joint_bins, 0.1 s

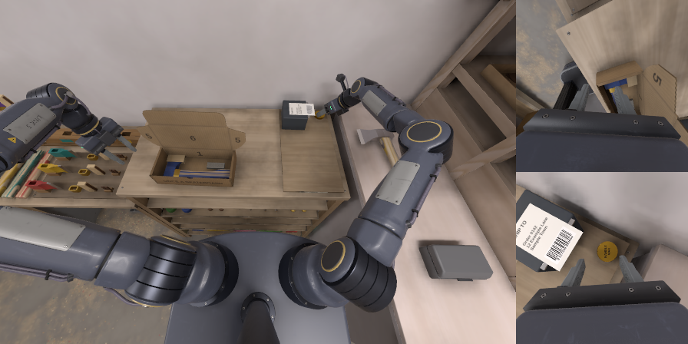R joints 29 64 37 49 -36 49 -36, 730 -300 73, 45 28 -85, 53 -85 0, 64. L joints 73 35 61 81 143 -83 -127, 411 461 159, -5 -25 -97, 90 -44 7, 47. Torso joints 576. Base. Head 1 60. Camera 40 2 693, 50 1 -87, 2 -100 0

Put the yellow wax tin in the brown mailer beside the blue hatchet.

123 138 128 111 128 133 123 149 128 128 128 128 128 128 128 109 128 128 128 128 128 128
